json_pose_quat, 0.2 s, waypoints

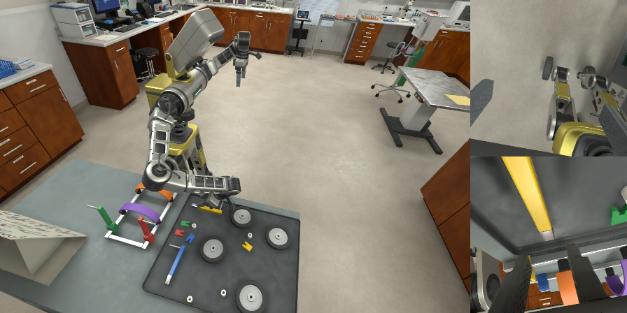R 251 -368 65, -68 0 -73, 0 -100 0, 38. L 268 241 388, 0 0 -100, 0 -100 0, 110. Base. Camera 512 -910 883, -16 72 -67, 97 25 5
{"right": {"position": [0.251, -0.368, 0.065], "rotation": [0.000, 0.931, -0.001, -0.365], "gripper": 0.038}, "left": {"position": [0.268, 0.241, 0.388], "rotation": [0.000, 1.000, 0.001, 0.000], "gripper": 0.110}, "base": [0.000, 0.000, 0.000]}

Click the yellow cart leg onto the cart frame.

{"right": {"rotation": [0.001, 0.932, -0.001, -0.364]}}
